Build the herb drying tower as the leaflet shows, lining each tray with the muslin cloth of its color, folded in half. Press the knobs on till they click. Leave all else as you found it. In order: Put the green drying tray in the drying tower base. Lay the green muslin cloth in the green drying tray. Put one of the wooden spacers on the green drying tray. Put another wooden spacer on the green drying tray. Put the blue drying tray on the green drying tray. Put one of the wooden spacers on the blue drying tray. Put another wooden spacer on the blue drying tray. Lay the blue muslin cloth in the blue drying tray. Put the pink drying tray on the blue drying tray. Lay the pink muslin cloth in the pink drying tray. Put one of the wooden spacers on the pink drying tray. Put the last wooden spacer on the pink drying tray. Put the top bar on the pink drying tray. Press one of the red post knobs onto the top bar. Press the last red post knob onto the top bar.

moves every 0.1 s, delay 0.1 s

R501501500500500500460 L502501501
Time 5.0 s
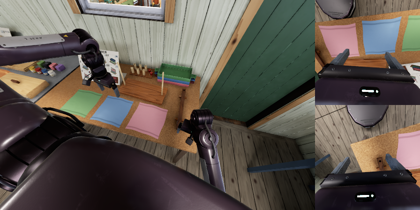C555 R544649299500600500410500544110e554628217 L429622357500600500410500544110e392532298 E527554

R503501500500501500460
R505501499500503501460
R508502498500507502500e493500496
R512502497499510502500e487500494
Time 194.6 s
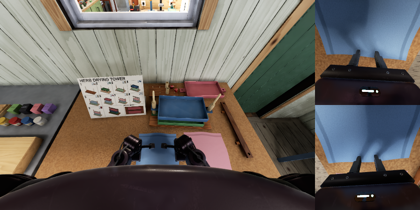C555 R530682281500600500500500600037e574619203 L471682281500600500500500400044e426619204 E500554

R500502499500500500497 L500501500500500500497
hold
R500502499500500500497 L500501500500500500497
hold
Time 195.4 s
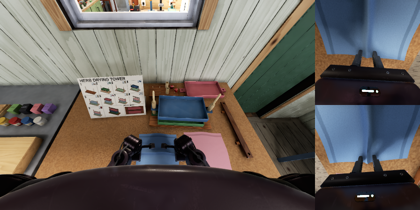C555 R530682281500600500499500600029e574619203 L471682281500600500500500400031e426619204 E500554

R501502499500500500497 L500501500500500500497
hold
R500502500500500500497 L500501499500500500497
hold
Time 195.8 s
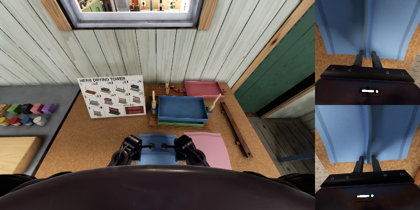C555 R530682281500600500499500600022e574619203 L472682281500600500500500400023e426619204 E500554

R500502499500501500497 L500501500500500500497
hold
R501502499500500500497 L500501499500500500497
hold
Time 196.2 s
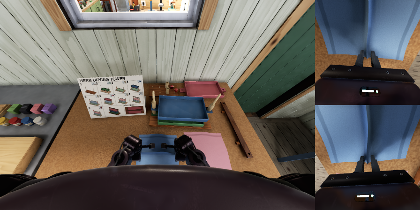C555 R530682281500600500500500600017e574619203 L472682281500600500500500400017e426619204 E500554

R500502499500500500497 L500501499500500500497
hold
R500502499500500500497 L499501500500500500497
hold
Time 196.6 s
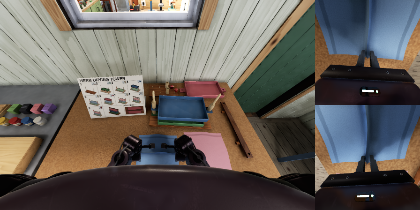C555 R530682281500600500500500600012e574619203 L472682281500600500500500400012e426619204 E500554

R501502500500500500497 L500501499500500500497
hold
R500502499500500500497 L500501500500500500497
hold
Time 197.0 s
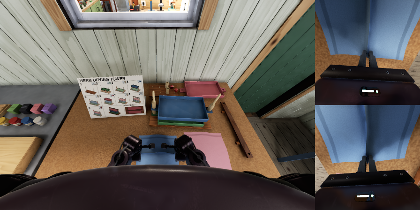C555 R530682281500600500500500600002e574619203 L472682281500600500500500400002e426619204 E500554

hold
hold
hold
L500501500500500500496
hold
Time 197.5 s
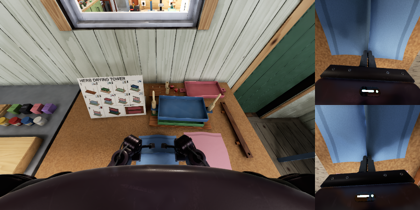C555 R530682281500600500500500600002e574619203 L472682281500600500500500400002e426619204 E500554

hold
R500500500 L500499500500500500509
R500498500 L500497500
R500493500 L500492499
R500488499 L499488499
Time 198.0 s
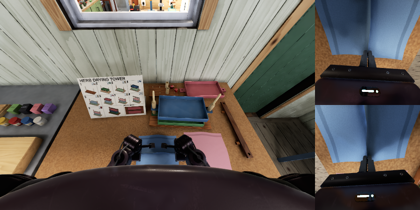C555 R530681281500600500500500600002e574619203 L472681281500600500500500400002e426619204 E500554

R500485498 L499485499
R500483499 L500483499
R501482499 L500482499
R500482499 L500482499
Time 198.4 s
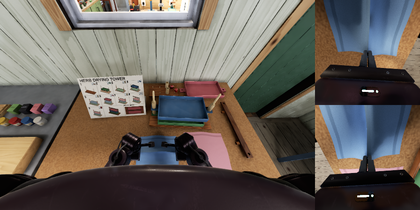C555 R530674281500600500500500600002e574618203 L471674281500600500500500400002e425619204 E500554

R500482499e495500498 L500482499
R500482500 L500482499
R500482499 L500482499501500500500e502501500
R500483499 L500483500e502501500
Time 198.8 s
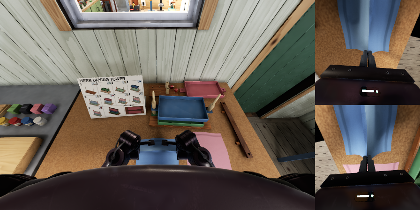C555 R530667281500600500500500600002e572619202 L472667281500600500500500400002e424619204 E500554

R500485499 L500485499
R500487499 L500487499
R500491499 L500491499
R500494500 L500494499
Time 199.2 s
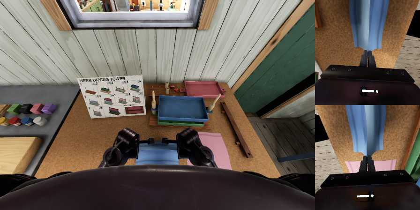C555 R530660281500600500500500600002e572619202 L471660281500600501500501400002e425619205 E500554

R500497500 L500497500
hold
hold
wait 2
R500498499 L500498498
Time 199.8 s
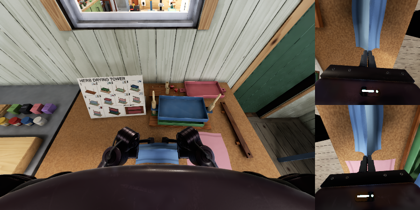C555 R530659281500600500500500600002e571619203 L472659281500600501500501400002e425620205 E500554

R500493499e500493499 L500493498e500493499
R500485499e500484498 L500486499e501485500
R500479499e500479499 L500480499e501480500
R500475499e500479500 L499475499e500480501
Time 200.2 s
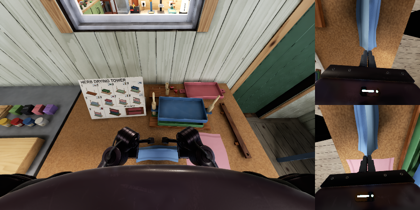C555 R530658281500600500500500600002e571620203 L472658281500600500500500400002e425621205 E500554

R500474499e500480500 L499473499e500480502
R500477499e500479499 L500477499e500480501
R500479499e500479499 L500479499e500480501
R501480499e501479499 L500479499e500480501
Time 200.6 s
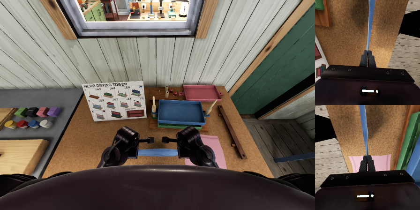C555 R530657281500600500500500600002e571621203 L471657281500600500500500400002e425621205 E500554

R501480499e501479499 L500480499e500480500
R500480499e501479499 L500481499e500480500
R500480499e501479500 L500480499e500480500
R500480499e501479500 L500479499e500480500
